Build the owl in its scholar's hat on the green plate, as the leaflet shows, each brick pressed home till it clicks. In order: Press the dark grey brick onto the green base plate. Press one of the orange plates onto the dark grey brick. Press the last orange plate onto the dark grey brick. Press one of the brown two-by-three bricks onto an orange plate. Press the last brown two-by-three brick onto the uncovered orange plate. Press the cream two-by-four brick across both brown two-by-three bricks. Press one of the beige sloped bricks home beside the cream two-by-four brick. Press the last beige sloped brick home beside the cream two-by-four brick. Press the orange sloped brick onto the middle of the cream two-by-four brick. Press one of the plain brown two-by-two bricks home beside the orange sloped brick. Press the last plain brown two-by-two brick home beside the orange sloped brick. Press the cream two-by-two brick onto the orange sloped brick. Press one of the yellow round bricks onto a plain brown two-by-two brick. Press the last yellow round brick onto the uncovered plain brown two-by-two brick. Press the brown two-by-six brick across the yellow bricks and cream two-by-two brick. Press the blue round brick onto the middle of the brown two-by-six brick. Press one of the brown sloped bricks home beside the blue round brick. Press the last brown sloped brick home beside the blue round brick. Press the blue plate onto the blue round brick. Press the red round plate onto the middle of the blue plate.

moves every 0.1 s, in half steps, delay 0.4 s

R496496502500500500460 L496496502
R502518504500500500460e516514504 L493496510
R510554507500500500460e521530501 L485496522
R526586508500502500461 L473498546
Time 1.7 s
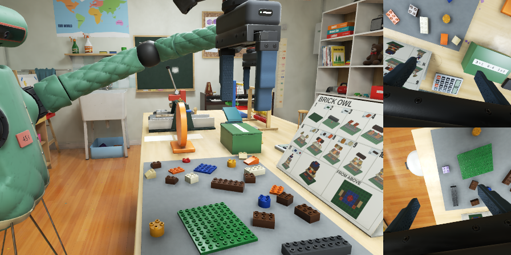C512 R518513348500600500474500597110e425493270 L555519488500600500474500597110e448482556

R543600513 L455498573
R556604520500504500500 L439498599
R566606524e550494531 L432496612e446508589
R570610522500504497500e556490537 L428496616e438508588
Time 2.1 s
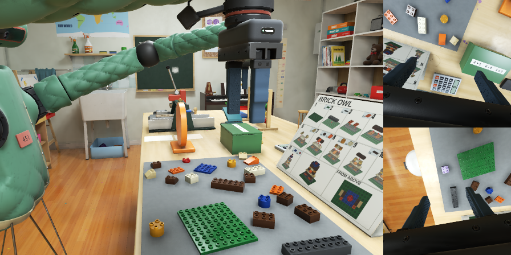C512 R520521349500600500474500597058e427496269 L554519491500600500474500597110e447482558

R571610521500504497500e562492542 L428496616e436512585
R574610521e569496549 L428496619e433516585
R574598521501504499500e573496553 L429496618e432518577
R571592521e575498558 L428496616e430520574
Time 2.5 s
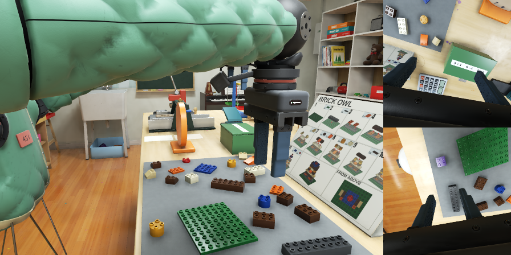C512 R532544353499600500477500597046e433499272 L542519512500600500474500597110e436482576

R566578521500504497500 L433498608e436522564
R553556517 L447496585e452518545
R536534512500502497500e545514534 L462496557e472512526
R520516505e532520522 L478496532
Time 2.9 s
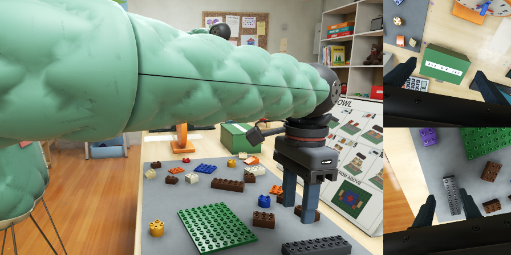C512 R546564357499600500479500598046e445498280 L529519533500600500474500597110e420483596

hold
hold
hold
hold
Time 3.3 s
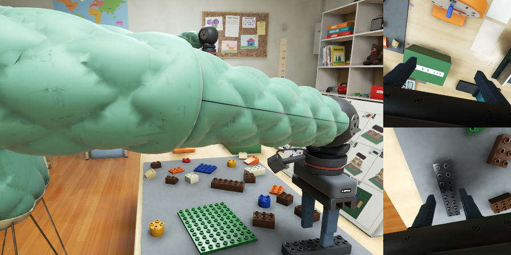C512 R558578360500600500481500598046e454499288 L518519552500600500474500597110e406486608

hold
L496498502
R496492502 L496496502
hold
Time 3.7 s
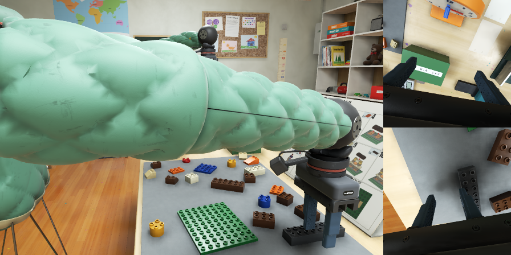C512 R558578360500600500481500598046e455500288 L517519552500600500474500597110e405486608

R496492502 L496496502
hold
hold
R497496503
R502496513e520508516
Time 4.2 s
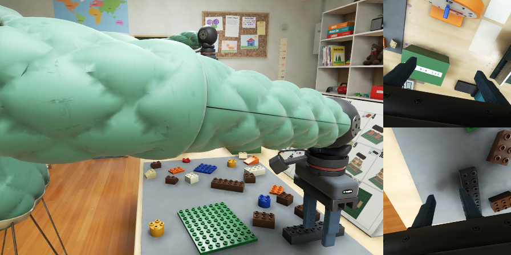C512 R558578360500600500481500598046e455500288 L517519552500600500474500597110e405486609

R508496527500498500500e532524522
R515496548500496500500e546534533
R518498562500494500500e553524545
R515498556500494500500
R511496541
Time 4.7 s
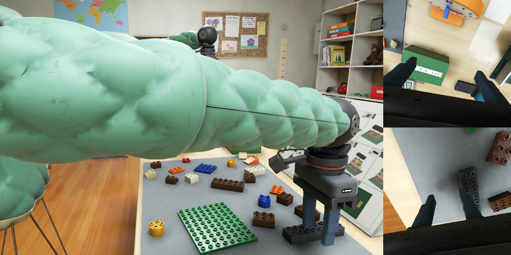C512 R558577361500600500481500598046e456500288 L517519552500600500474500597110e405486609

R503494520
hold
hold
hold
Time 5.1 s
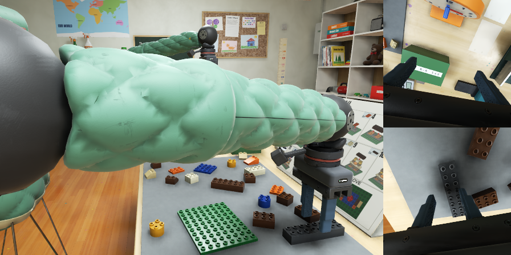C512 R562578372500600500478500597046e463504294 L517519552500600500474500597110e405486609

hold
L497498503
hold
R499496501
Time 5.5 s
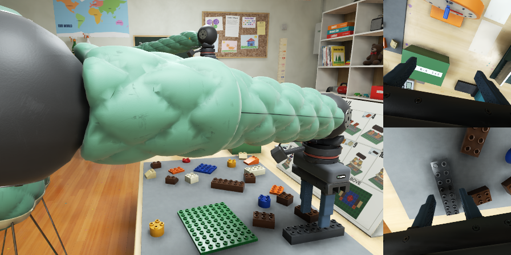C512 R563577374500600500477500597046e464504295 L517519552500600500474500597110e405486608

hold
hold
hold
R497516500
R497534500500498500500
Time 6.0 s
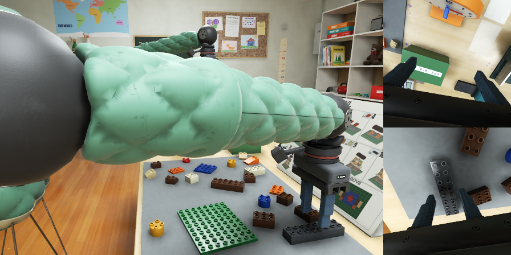C512 R563578374500600500477500597046e464504295 L517519553500600500474500597110e405486609

R499538499
R500528500
R499514501
hold
hold
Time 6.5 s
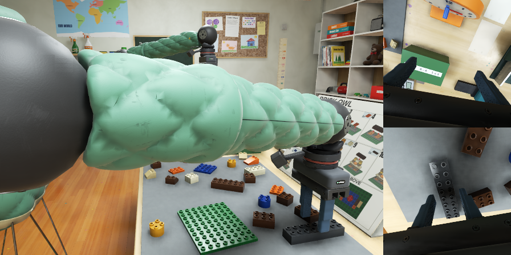C512 R563581374500600500477500597046e465506296 L517519553500600500474500597110e405486609

hold
R497496500500500500460
R499498501500500500460
R499496501500500500463
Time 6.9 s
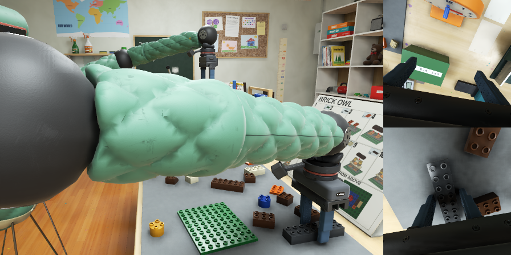C512 R563586374500600500476500597046e465507296 L517519552500600500474500597110e405486609

hold
R497494500
R497478500e510488515
R496460502499502499500e507484513
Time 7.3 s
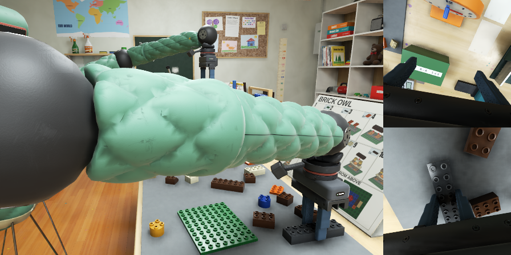C512 R563586374500600500476500597031e465507296 L517519552500600500474500597110e405486609

R485450505499512499500e502484507
R466452506500524500500
R439466511500546500500
R413476516500568500500
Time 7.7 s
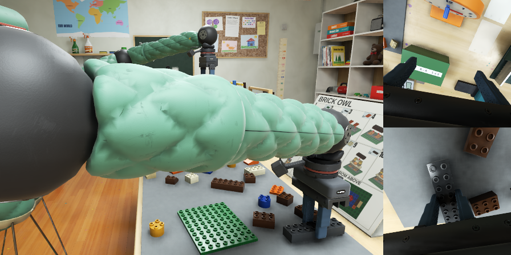C512 R563584374500600500476500597031e465506296 L517519552500600500474500597110e405486609

R394488521500582503500e470496471
R387494522501588501500e468494472
R386502524501590501500
R385508523501590501500
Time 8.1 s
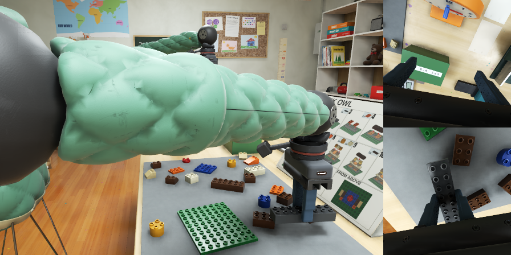C512 R554576376501600500501500600031e461503293 L517519552500600500474500597110e405486609

R389510521500588503500e478530474
R396512519499582501500e483530478
R423512515499562501500
R448510511501540501500
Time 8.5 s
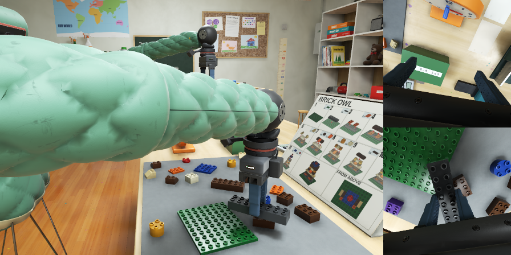C512 R531576380501600500560500580031e452503284 L517519553500600500474500597110e405487609

R475508506501520501500
R489506503500508500500
R497504503
R499504501
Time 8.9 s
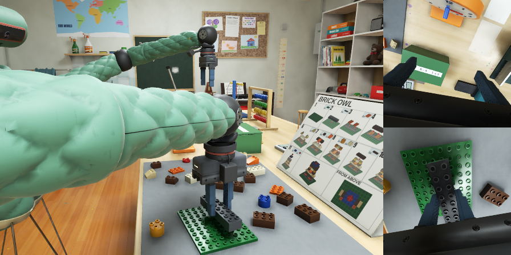C512 R513579383500600499592500539031e446508278 L517519552500600500474500597110e405486608

R497502500
hold
hold
hold
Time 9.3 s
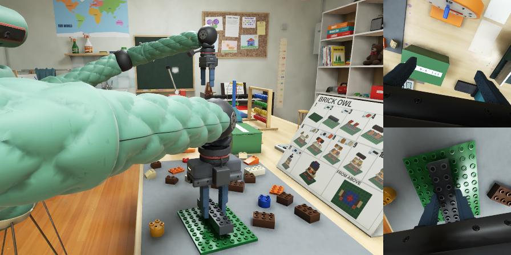C512 R511580384500600500594500534031e445510277 L517519553500600500474500597110e405487608

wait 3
R499502501
R499506501
R500508500
R500508500
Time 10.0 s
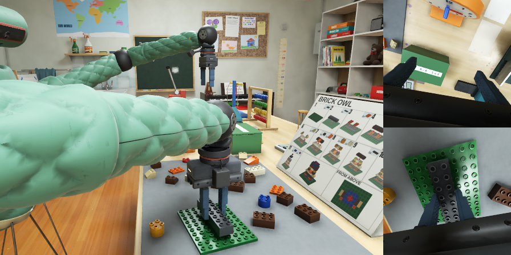C512 R511581384500600500594500534031e445510277 L517519553500600500474500597110e405486608

R499510501
R497510503
R497512500
hold
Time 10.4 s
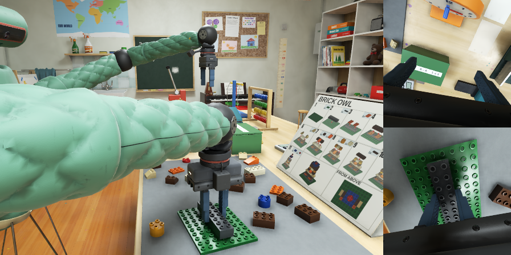C512 R511583384500600500594500534031e445510277 L517519552500600500474500597110e405486608

hold
hold
R499518501
R499524501
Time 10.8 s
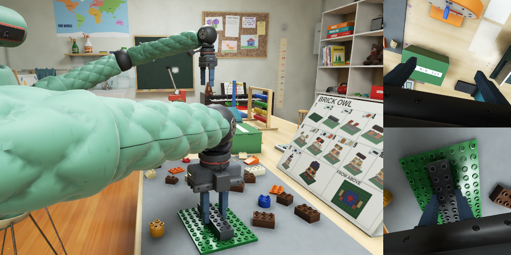C512 R511583384500600500594500534031e445511277 L517519553500600500474500597110e405486608

R497530500
R497534500
R497534500
R497534500
R497538500
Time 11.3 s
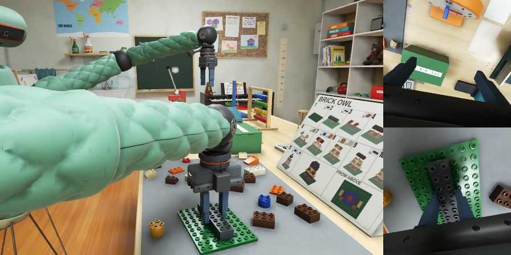C512 R511583384500600500594500534031e446511277 L517519553500600500474500597110e406487608

R497540500
R497542500
R497540500
R497520500e509496508
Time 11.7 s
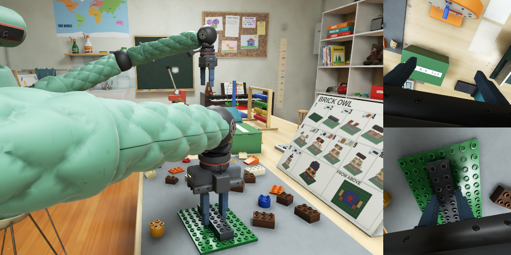C512 R511584384500600500594500534031e446511277 L517519553500600500474500597110e406487608

R497502500
R497498500
hold
hold
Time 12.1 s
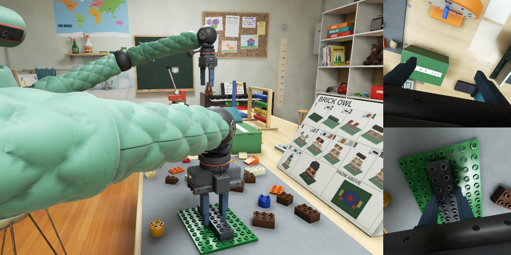C512 R511585384500600499594500534031e446511278 L517519553500600500474500597110e406487608

hold
hold
hold
R497498503501500501531
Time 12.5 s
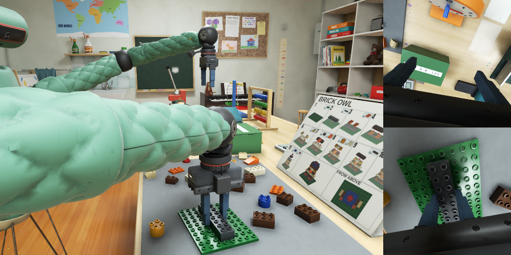C512 R511585384500600499594500534031e446510277 L517519553500600500474500597110e405487608

hold
hold
hold
hold
hold
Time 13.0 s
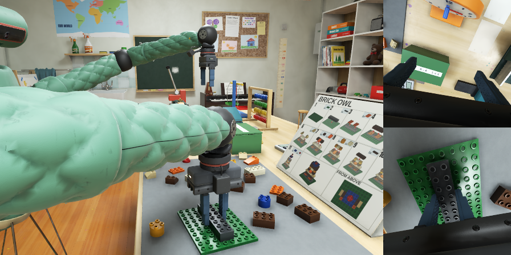C512 R511585384500600499594500534031e445510277 L517519553500600500474500597110e405487608

R497494500
R497484500
R497472503
R493470516
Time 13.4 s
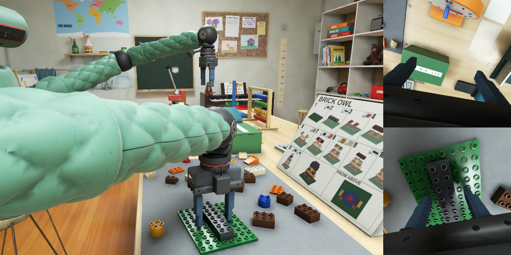C512 R511585384499600500594501534062e445510277 L517519552500600500474500597110e405487608

R488476533499498499500
R479482563499494499500
R471486591500490500500e561462558
R463490611500488500500e574456576
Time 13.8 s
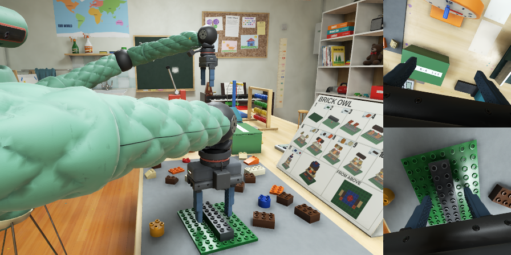C512 R511582384499600500594500534062e445510277 L517519552500600500474500597110e405487608

R459490624500488500500e580456587
R455494628500488500500e583458601
R458494625503488500500e577464604
R459496624503488500500e575472607
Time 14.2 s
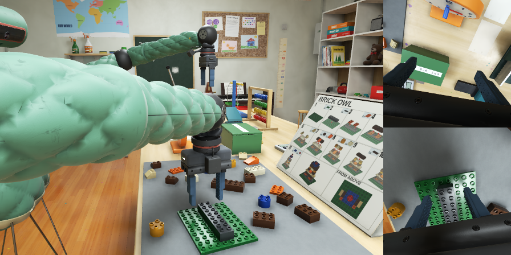C512 R506578399500600500592500539062e452505284 L517519553500600500474500597110e405487609

R459496624501488501500e573476617
R459498624500488500500e569476621
R459496624501486499500e562480623
R460498617501488499500e555488619
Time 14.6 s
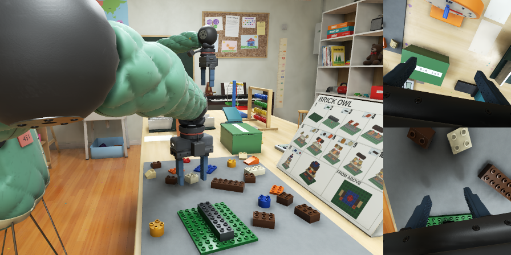C512 R498578425500600500588500547062e467495303 L517519553500600500474500597110e405486608

R463500606501490501500e546492611
R472498576501492501500
R484498543
R493498519501498499500
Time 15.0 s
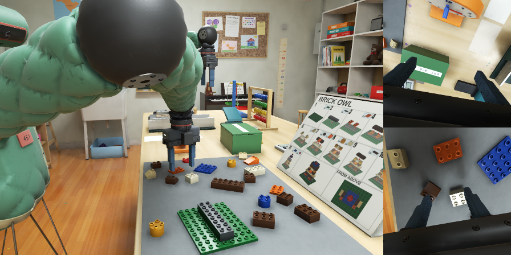C512 R490578451500600499584500555062e481489326 L517519553500600500474500597110e405486608

hold
hold
hold
hold
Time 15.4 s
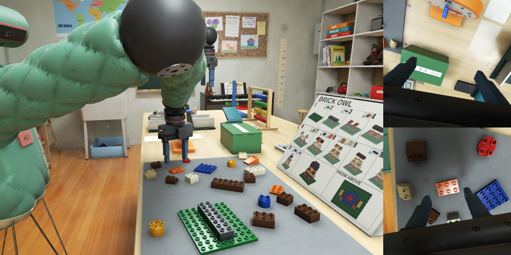C512 R485578465500600499581501558062e487487344 L517519553500600500474500597110e405486609

hold
R498498496
hold
R500498494
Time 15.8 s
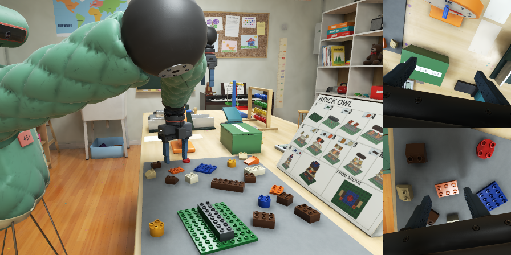C512 R485578466500600500581500559062e487487345 L517519553500600500474500597110e405486609

hold
hold
hold
R499510499
R497524500
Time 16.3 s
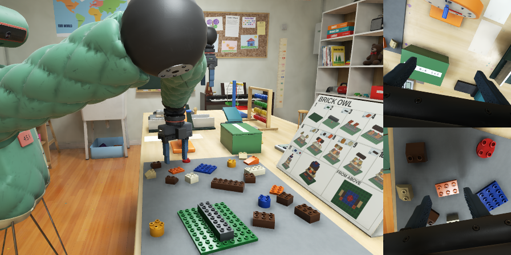C512 R485578465500600500581500559062e487487344 L517519553500600500474500597110e405486609

R497536500
R499538499
R498530496e510522510
R497516497e507512507
R499504499e504508507
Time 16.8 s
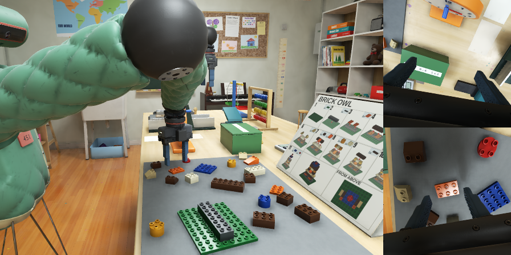C512 R485580465500600500581500559062e488488345 L517519553500600500474500597110e405486609

hold
hold
hold
R499498499501500501460
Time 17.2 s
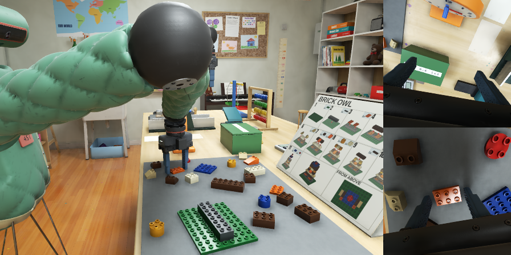C512 R485587465500600500581500559062e489491346 L517519553500600500474500597110e405486609

R499498499501500501460
R499498499500500500460
R499496499500500500460
R499496499500500500490
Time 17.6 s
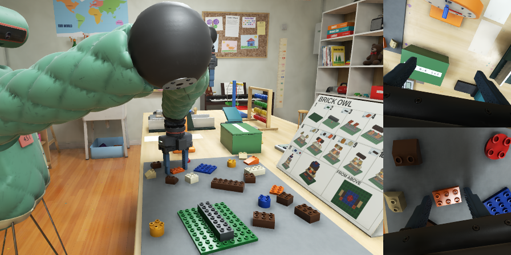C512 R485587465500600500581500559062e489491346 L517519553500600500474500597110e405486608

R499498499500500500490
R497496497500500500490
R497480497
R500462494
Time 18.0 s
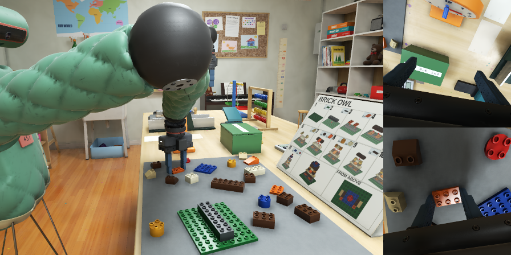C512 R485587465500600500581500559047e489491346 L517519553500600500474500597110e405486608

R504454482
R509454462500504500500
R520462430500508500500e473496430
R527470399500512500500e461504405
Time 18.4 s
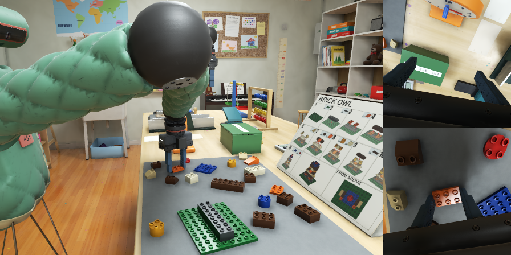C512 R485586465499600500581501559047e489491346 L517519553500600500474500597110e405486608

R532482376500512500500e451518387
R536488366500514500500e443530380
R538492365500516500500e438534383
R538496362499516499500e432538388
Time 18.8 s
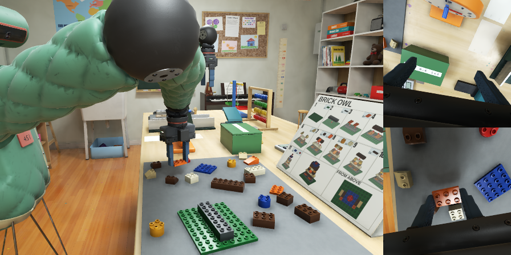C512 R488577455500600500583500556047e484488336 L517519553500600500474500597110e405486608

R538498359499516499500e428544393
R536500363497514500500e430546405
R535502373497514500500e434544418
R530506388497512500500e443542435
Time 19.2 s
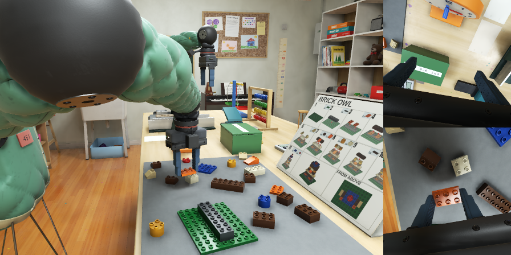C512 R496575427500600501589500547047e472492310 L517519553500600500474500597110e405486609

R522502419499510499500e459530456
R514502450e478520476
R507500479e499506499
R500502494
